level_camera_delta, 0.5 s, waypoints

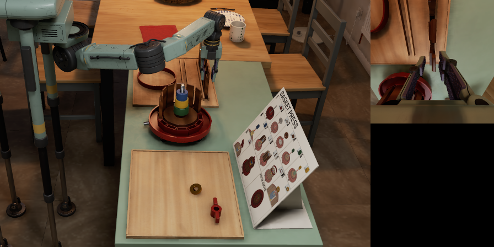R 166 1066 1804, 0 100 0, 100 0 6, 31. Base. Camera 1187, 4 59 81, 100 -7 0

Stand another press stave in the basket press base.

R500510500500500500469
